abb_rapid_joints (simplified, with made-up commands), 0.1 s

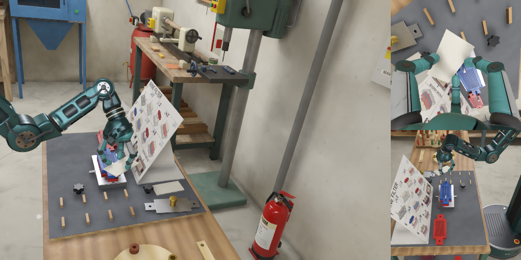R joints -12 28 94 -39 -102 -127, 539 23 144, 0 -2 -100, -54 84 -1, 51, tips 0 -46 152, 24 14 150, -24 14 150. Torso joints 697. Base. Camera 304 -897 757, 44 78 -44, 90 -42 14
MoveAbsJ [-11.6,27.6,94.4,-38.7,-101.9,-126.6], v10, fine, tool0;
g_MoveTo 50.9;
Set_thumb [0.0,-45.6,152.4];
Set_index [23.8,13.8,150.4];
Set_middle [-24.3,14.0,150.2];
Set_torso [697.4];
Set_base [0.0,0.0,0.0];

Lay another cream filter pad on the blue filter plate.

MoveAbsJ [-17.5,26.8,99.9,-33.3,-99.0,-138.0], v400, fine, tool0;
g_MoveTo 35.9;
Set_thumb [0.0,-33.7,150.3];
Set_index [18.0,10.6,148.1];
Set_middle [-19.3,11.2,148.3];
